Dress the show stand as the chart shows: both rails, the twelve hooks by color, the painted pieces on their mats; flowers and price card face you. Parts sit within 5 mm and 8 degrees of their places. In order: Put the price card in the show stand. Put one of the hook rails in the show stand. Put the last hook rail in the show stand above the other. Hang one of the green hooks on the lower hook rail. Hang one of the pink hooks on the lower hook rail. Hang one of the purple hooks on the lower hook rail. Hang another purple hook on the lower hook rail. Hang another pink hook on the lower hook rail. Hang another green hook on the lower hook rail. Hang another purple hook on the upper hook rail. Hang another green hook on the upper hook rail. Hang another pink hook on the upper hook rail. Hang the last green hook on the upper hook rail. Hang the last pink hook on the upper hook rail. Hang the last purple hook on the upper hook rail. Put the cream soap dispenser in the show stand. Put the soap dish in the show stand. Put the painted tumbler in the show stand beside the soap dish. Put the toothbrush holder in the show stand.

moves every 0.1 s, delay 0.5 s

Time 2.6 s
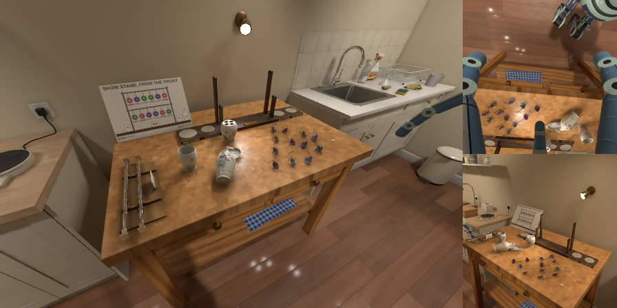C538 R594541310500600500400500496142t500418647i571541647m429541647e547510245

hold
R500498500
R500493500e500494499
R500487500e501486498
R500482500e501481498
R500478500e502481500
R500473500e503481502
R500476501e502481501
R500480501e501480500
R500480500e500480499
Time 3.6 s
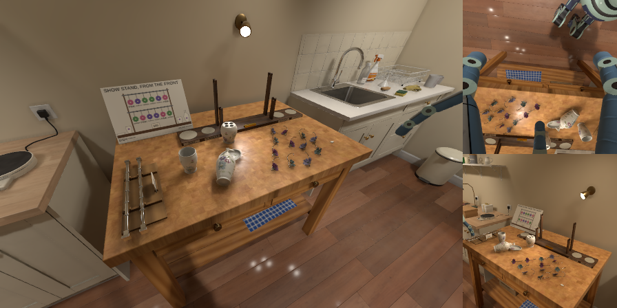C538 R594541311500600501400500496142t500418647i571541647m429541647e547511245

R500479500e500480499
R500479500e500479499
R500480501e500478499
R500478501501500500500e500477499
R500478500e499476498
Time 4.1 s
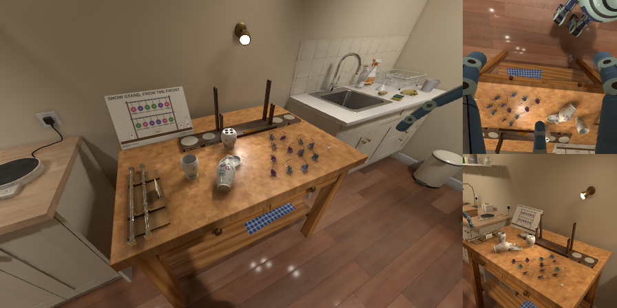C538 R594539312500600501400500496142t500418647i571541647m429541647e549511247

R500480500e499476498
R500480500e500475498
R500481501e500476498
R500484500e500477497
R500489500e499478496
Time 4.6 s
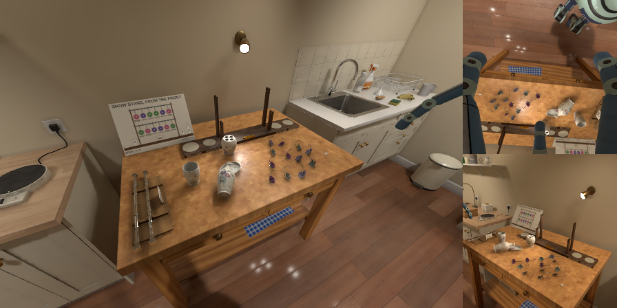C538 R594538313500600501400500496142t500418647i571541647m429541647e549511247

R499496500499500500500e500487498
hold
hold
hold
hold
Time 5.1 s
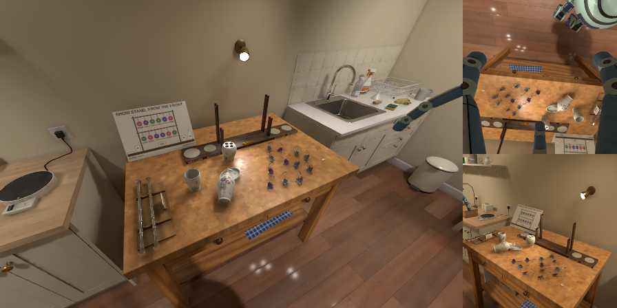C538 R594540313500600502400500496142t500418647i571541647m429541647e549510247

hold
B504500502
B512499508
B522499515
B532499521
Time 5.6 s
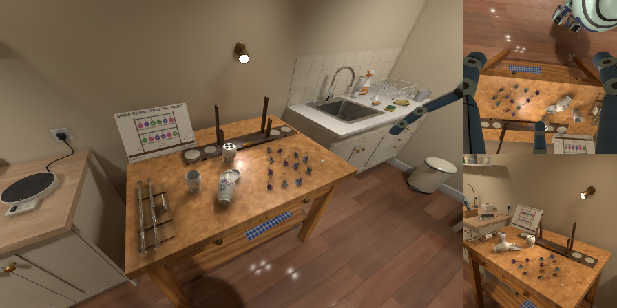C538 R594542314500600501400500496142t500418647i571541647m429541647e549509247

B543498528
B551498533
B557498537
B562498540
B566498544
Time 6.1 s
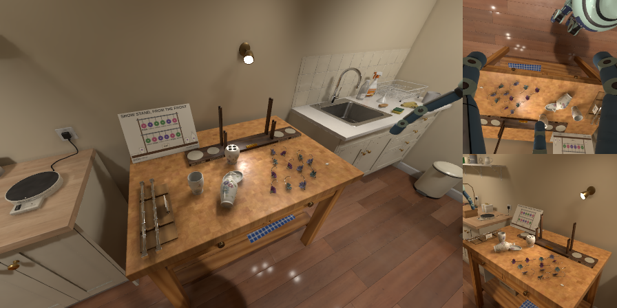C537 R594542314500600501400500496142t500418647i571541647m429541647e548509245

R500500502 B566498544
B567499544
B564499542
B560498540
B554498536
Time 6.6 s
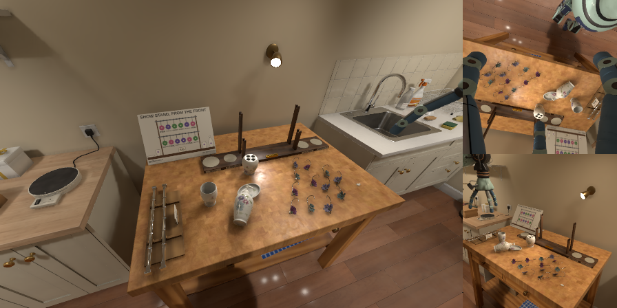C538 R594542314500600501400500496142t500418647i571541647m429541647e548509243

B548498532
B541499527
B531499521
B521499514
B510499507
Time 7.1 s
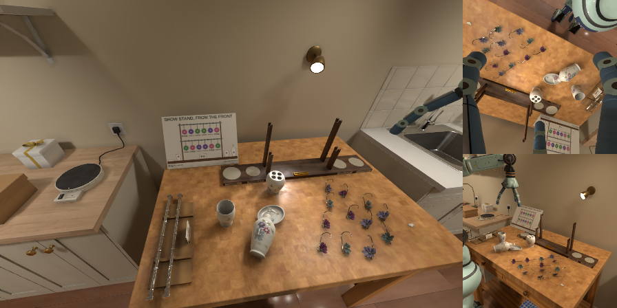C538 R594542314500600500400500496142t500418647i571541647m429541647e549509242

hold
hold
hold
hold
hold
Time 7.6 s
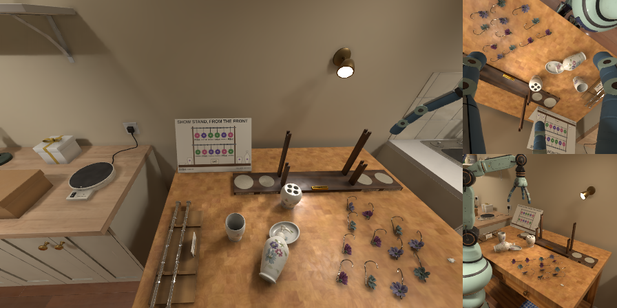C538 R594542314500600500400500496142t500418647i571541647m429541647e549509245

hold
hold
R486499500503500498500t500507500i494497500m506497500
R471499502506501496500t500512500i490494500m510494500
R460508502506501497500t500511500i490494500m510494500
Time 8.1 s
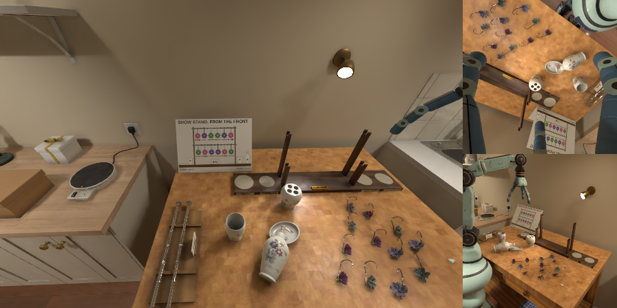C538 R594542314500600501400500496142t500418647i571541647m429541647e549509246

R455520502506501499500t500509499i491495499m509495499
R454526503505500500500t500506500i491495500m509495500
R456527503503499501500t500505500i490495500m510495500
R456529504502498502500t500505500i490494500m510494500
R456529504502497503500t500507500i490494500m510494500
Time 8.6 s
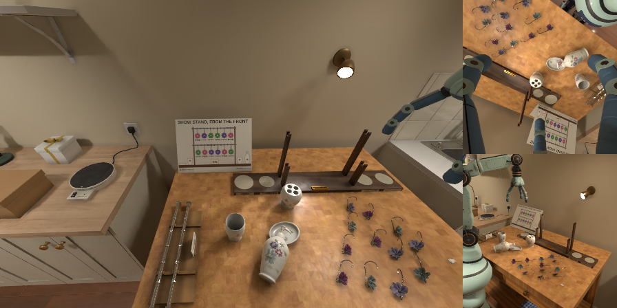C538 R586542314504600506400504497130t500427647i563536647m437536647e545509241

R457529503501496503500t500508500i490494500m510494500
R458530503500495503500t500508500i490494500m510494500
R457531504499495503500t500508500i490494500m510494500
R458530504498495502500t500508500i490494500m510494500
R458531504497495502500t500509500i489494500m511494500
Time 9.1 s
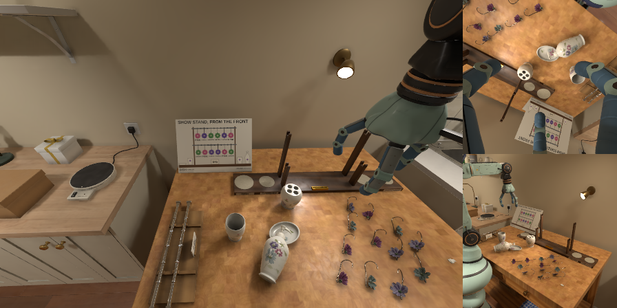C538 R562557316504599513400504496101t500437647i549528647m451528647e544510226

R458532504497496502500t500511500i489494500m511494500
R459531504497496502500t500512500i489494500m511494500
R459531503497496501500t500512500i495497500m505497500
R458533503497497501500t500512500i495497500m505497500
R458533504497498501500t500513500i496498500m504498500
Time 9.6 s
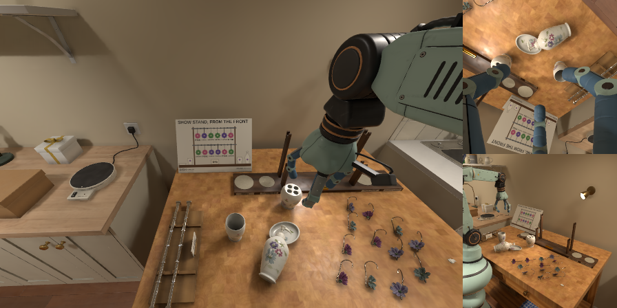C538 R538573318500599511401501487071t500450647i535520647m465520647e551510225

R458533504497499500500t500503499i495497498m505497498
R458534504t500512495i482490492m518490492
R459534504499500500500t500505499i495497498m505497498
R460534504499501501500t500513496i487493494m513493494
R460534504499503501500t500498503i509505504m491505504
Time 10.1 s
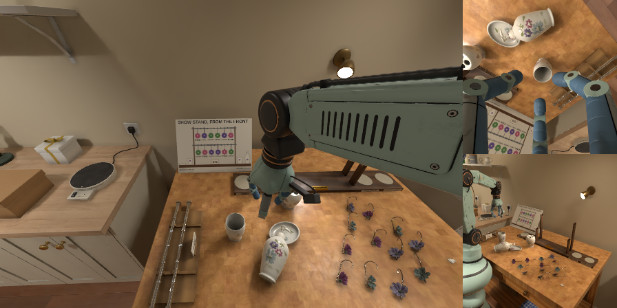C538 R516590320498600505402499481041t500468647i523514647m477514647e552509238

R460535504499504501500
R462535504500504501500
R462537503501505502500
R462538503501506502500
R464539504501506502500
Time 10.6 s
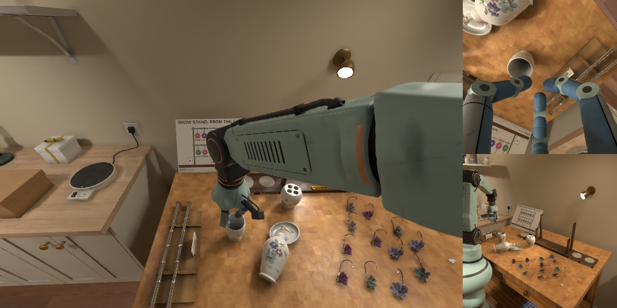C538 R493609322499600502402499482012t500481644i510506642m490506642e542510255

R466541504500505501500
R470542503499504500500
R478540503498502499500
R487534502498501498500
R495519501
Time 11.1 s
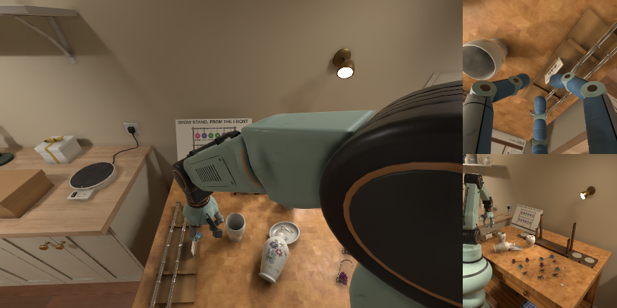C538 R473628324498600503400498491032t500476647i520512646m480512646e526517269

hold
hold
hold
R500509503
R501517505
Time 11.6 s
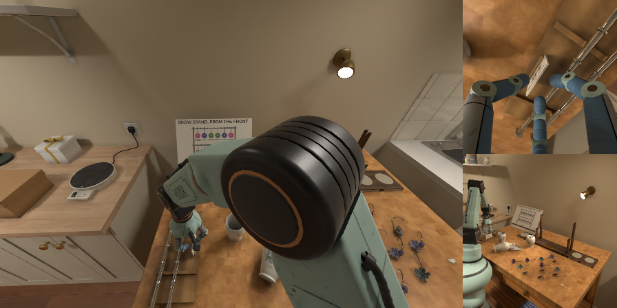C538 R461648325501600500400501496032t500476647i520512646m480512646e510528281

R501518505
R501514503500501500500t500506500i496497500m504497500
R500512501
R500509500t500506500
R500505500t500506500i496498500m504498500
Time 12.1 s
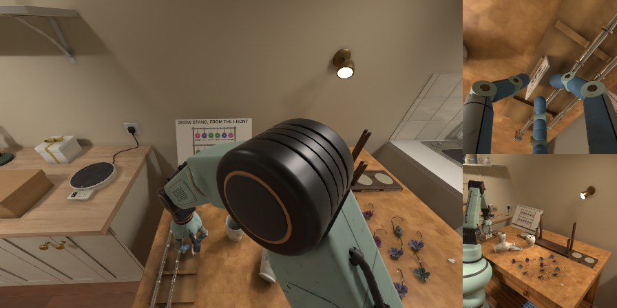C538 R461651326500600500400500496032t500476647i520512646m480512646e509529282

Rt500506500i496498500m504498500
Rt500506500i496498500m504498500
Rt500506500i496498500m505498500
Rt500506500i496498500m504498500
Rt500506500i496497500m504497500
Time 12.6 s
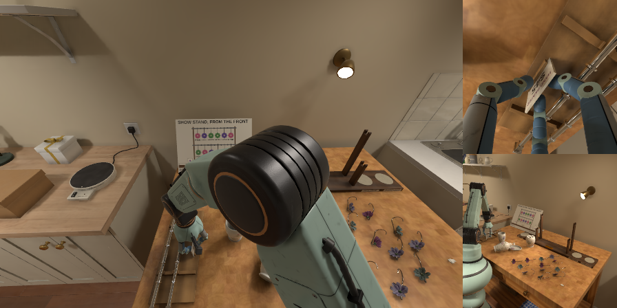C538 R461657327500600500400500497022t500482647i517509647m483509647e506533285

Rt500501499i499499500m505497500
Rm505496500
R500499500m506496499
R500489500500500501500t500505498i496497498m503497498
R501477501t500510496i491495496m506495495
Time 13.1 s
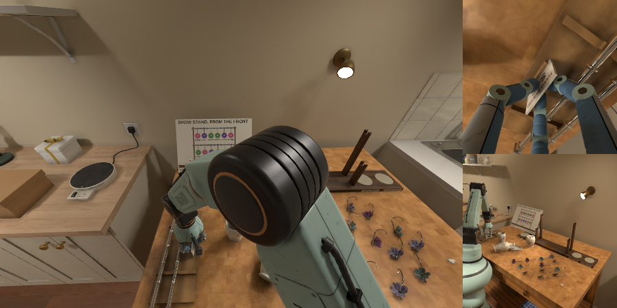C538 R461658327500600500400500497009t500490648i512507647m489507647e506533286

R507464503503501503500t500513494i488493493m510493492
R513457505505503504500t500513494i489492493m511492492
R523455509505507504500i492492494m510491493
R531459513503510504500t500511495m509491494
R537465516502512503500i493491494m508490493
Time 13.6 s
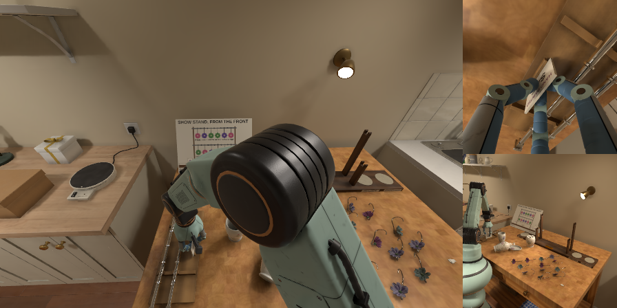C538 R461654326499600500400499497005t500490647i510506647m493505647e507532285

R541471518502514501500
R544475519501516500500
R546480519500517500500
R547483520499517499500
R547486521499517499500t500512494i494491495m507490494
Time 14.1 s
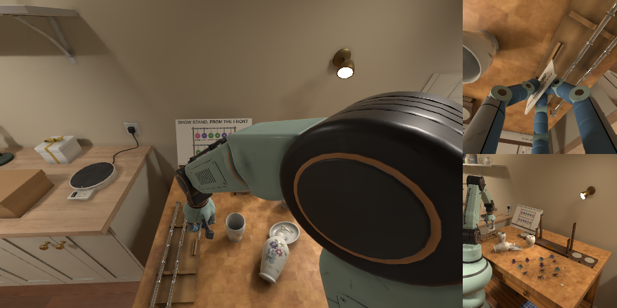C538 R472632332492599508401492508001t500492647i507506645m494506646e522520275

R548489521499518499500
R549491521499518499500
R548494521499518499500
R549496522499518499500
R550498522498517498500
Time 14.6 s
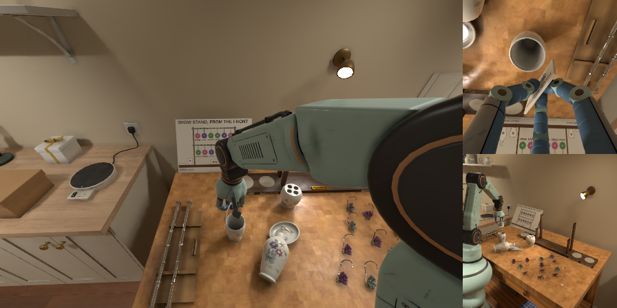C538 R497620342494599510408491538001t500492647i507506645m494505646e535515269

R549499522498517498500
R550501522498517499500t500512493i495491495m506489494
R549503522499516499500
R549505522499516499500
R549507522498515500500
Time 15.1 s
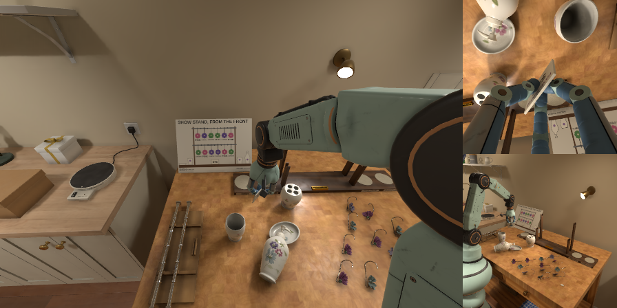C538 R524616353498600509426492567001t500492647i507506645m494505646e542515272

R548509522498515500500i496491496m505490495
R547510522498515499500
R547512522499514499500
R546514521499513500500
R547517522499513501500
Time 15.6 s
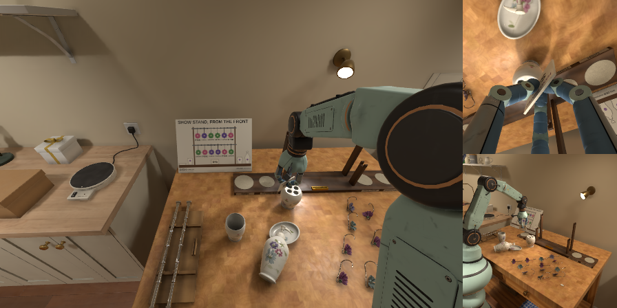C538 R552617365501600505450496586001t500491647i507505645m494505646e548519282

R546519523499512500500
R543522522499511500500
R542526523500510500500
R538531523500508500500
R533534522501507500500
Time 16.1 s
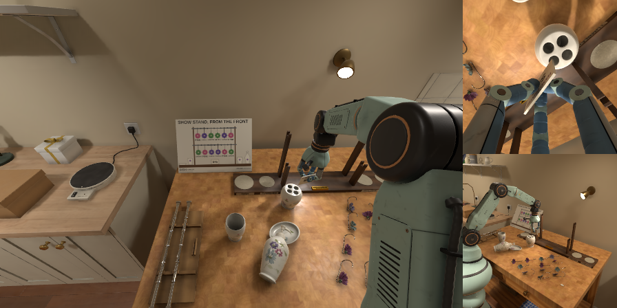C538 R578624377501600501475499597001t500491647i507505645m494505646e558529296

R523534520
R512528516501501499500
R504518509t500513493i497490496
hold
Rt500512494i490493494m510493493
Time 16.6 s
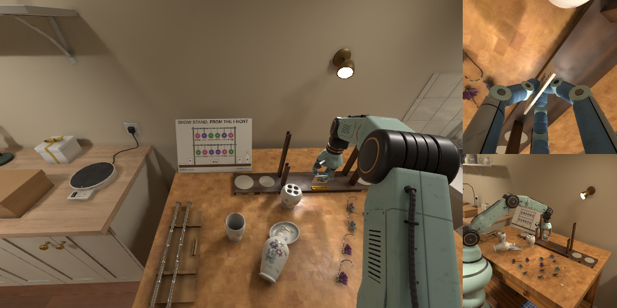C538 R601638390500600499493501600001t500491647i507505645m494505646e571547311

hold
R501501501
R504503502497501499500
R506506502494502499500
R505509501495501499500
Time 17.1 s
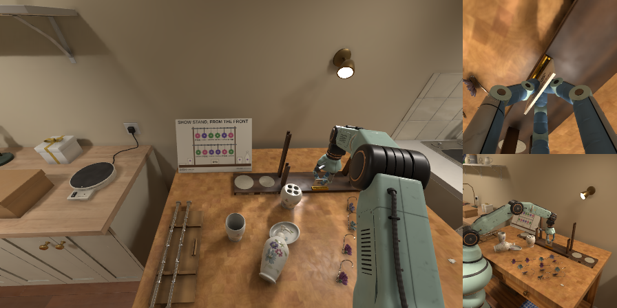C538 R606648395500600500496500600001t500491647i507505645m494505646e576560318

R502511500
R500509500499500500500
R500508500t500511494i491493494
R500506500t500505496i496496496m505495496
R500503500t500495498i505501499m495500499
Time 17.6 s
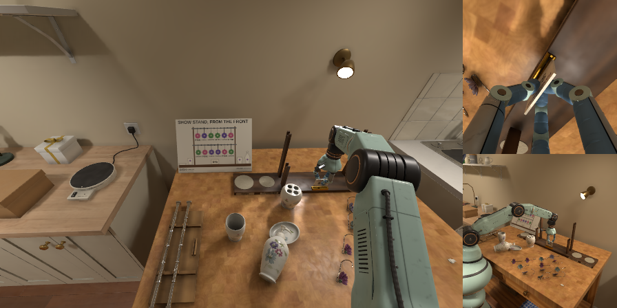C538 R607650396501600495497505600001t500492647i507506645m494506646e577565320

Rt500488500i511504501m488504501
Rt500488500i512505502m487505501
Rt500491501
Rt500497500i504502501
Rm499501500
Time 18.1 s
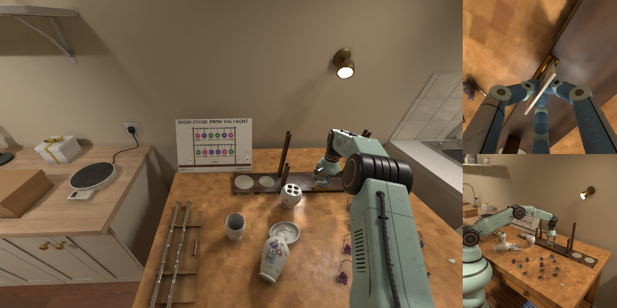C538 R608654395501600493497507600002t500491647i507506645m494506646e577569322

hold
R500488500
R499472500
R490463494500498501500
R478463485500495502500t500497500i502502500m497501500
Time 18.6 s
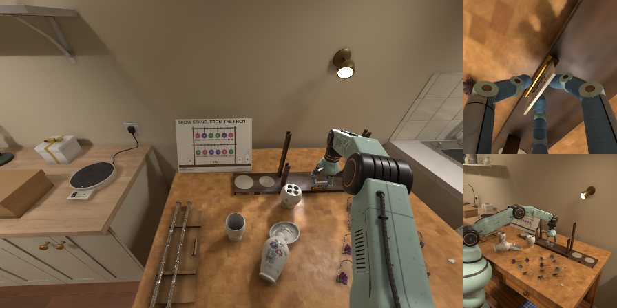C538 R608654396501600493497507600027t500478646i519511647m481510646e577569322

R467468479501493503500t500494500i505503500m495503500
R460477476501491503500t500495500
R457483476501489504500
R455486477502487504500
R453489477502487504500
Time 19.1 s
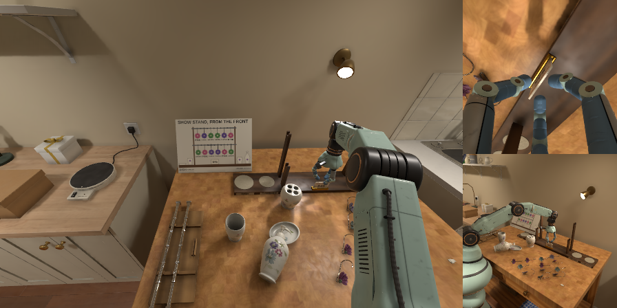C538 R605642394501600493495507600027t500478646i519511647m481511646e576563319

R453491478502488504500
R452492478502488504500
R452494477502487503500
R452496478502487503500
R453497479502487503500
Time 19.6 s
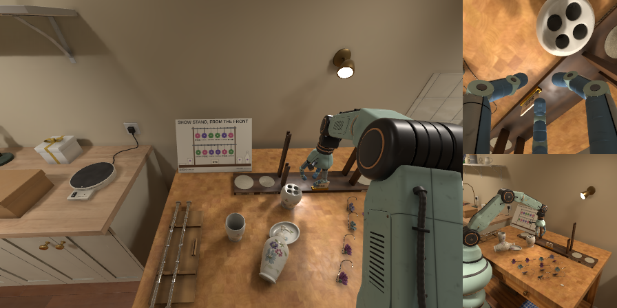C538 R582631381496600497475502597038t500473646i523514647m477514646e565539306

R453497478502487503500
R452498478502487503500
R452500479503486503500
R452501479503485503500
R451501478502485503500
